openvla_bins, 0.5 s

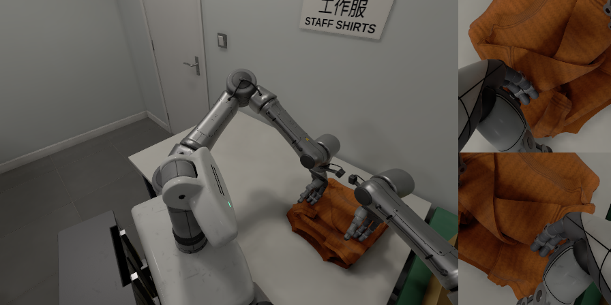R 398 268 732, -48 84 25, 67 17 72, 71, tips 12 7 133, 25 95 135, 7 95 135, -12 95 132. L 296 184 847, -48 85 23, -66 -17 -73, 72, tips 11 -7 134, 25 -95 135, 6 -95 135, -11 -95 131. Base. Camera 792, -2 -78 -63

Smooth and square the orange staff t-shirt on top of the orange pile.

125 127 124 128 128 128 176 128 128 128 128 128 128 128 128 128 128 128 128 124 127 124 130 128 128 176 128 128 128 128 128 128 128 128 128 128 128 128 128 128 128
